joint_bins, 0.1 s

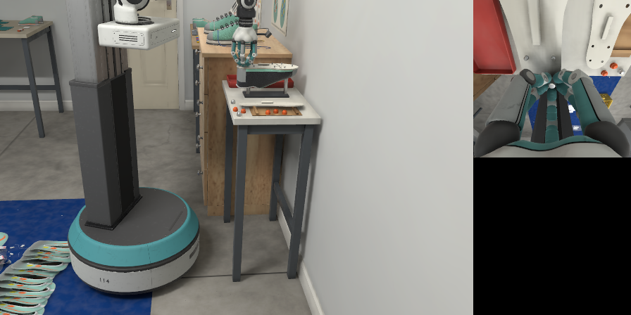R joints -29 25 121 1 33 151, 454 223 971, 0 0 -100, -55 -84 0, 16, tips 0 -16 147, 15 -5 146, 9 13 147, -10 13 146, -15 -5 147. Torso joints 772. Camera 830 -1531 1379, -20 88 -43, 97 23 3

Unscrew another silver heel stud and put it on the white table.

128 128 128 128 128 88 0 128 131 126 123 129 125 125 124 125 131 124 125 133 130 125 128
